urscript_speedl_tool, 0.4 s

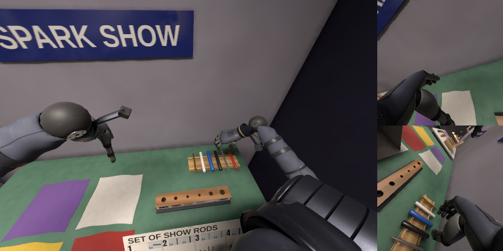R 196 542 455, -1 97 23, -100 -1 -2, 38, tips 15 20 124, 21 73 125, 4 74 126, -12 74 122, -28 76 110. L -277 347 294, 0 100 0, 50 0 -86, 96, tips 15 12 123, 21 -106 124, 4 -106 125, -13 -107 122, -28 -104 102. Base. Head -30 40. Camera 1551, 0 64 77, 100 0 0

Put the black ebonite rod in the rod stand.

speedl(in_tool([0.010, -0.004, 0.035, -0.03, -0.02, -0.15]), a=5) # right
rq_move(153) # right
set_thumb([0.000, 0.000, 0.000]) # right
set_index([0.000, 0.000, 0.000]) # right
set_middle([0.000, 0.000, 0.000]) # right
set_ring([0.000, 0.000, 0.000]) # right
set_little([0.000, 0.000, 0.000]) # right
speedl(in_tool([0.000, 0.000, 0.000, 0.00, 0.00, 0.00]), a=5) # left
rq_move(0) # left
set_thumb([0.000, 0.000, 0.000]) # left
set_index([0.000, 0.000, 0.000]) # left
set_middle([0.000, 0.000, 0.000]) # left
set_ring([0.000, 0.000, 0.000]) # left
set_little([0.000, 0.000, 0.000]) # left
set_base([0.000, 0.000, 0.000])
set_head([0.00, 0.00])
